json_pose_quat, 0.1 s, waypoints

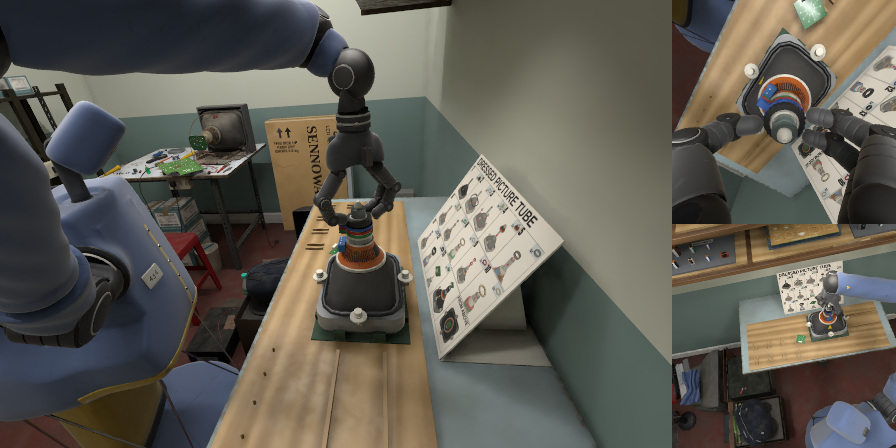R 667 -235 225, 0 0 -100, 96 28 0, 49, tips 0 -37 159, 15 35 160, -15 34 160. Base. Camera 546 -787 522, 12 87 -48, 98 -18 -8
{"arm": {"position": [0.667, -0.235, 0.225], "rotation": [0.003, -0.600, -0.800, 0.000], "gripper": 0.049, "thumb": [0.000, -0.037, 0.159], "index": [0.015, 0.035, 0.160], "middle": [-0.015, 0.034, 0.160]}, "base": [0.000, 0.000, 0.000]}

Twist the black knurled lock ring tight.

{"arm": {"position": [0.668, -0.236, 0.225], "rotation": [0.003, -0.413, -0.911, 0.001]}, "base": [0.000, 0.000, 0.001]}
